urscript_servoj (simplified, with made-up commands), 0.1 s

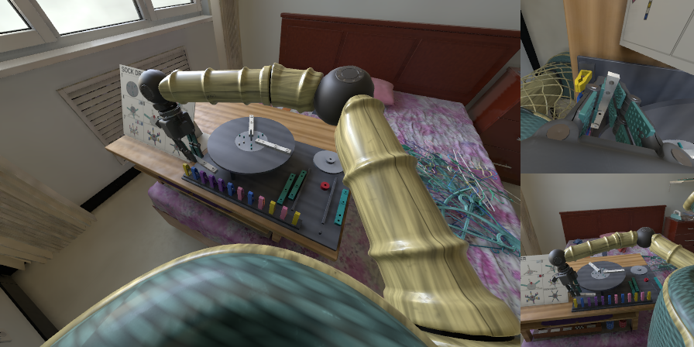R joints 105 -22 87 80 111 97 25, 460 429 87, -6 -23 -97, 97 -25 0, 17. Torso joints 479. Camera 122 30 523, 60 25 -76, 38 -93 0
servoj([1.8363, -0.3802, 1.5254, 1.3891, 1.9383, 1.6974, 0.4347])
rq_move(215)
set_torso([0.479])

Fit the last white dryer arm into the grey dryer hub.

servoj([1.8649, -0.3787, 1.5541, 1.3753, 1.9602, 1.7253, 0.4279])
rq_move(255)
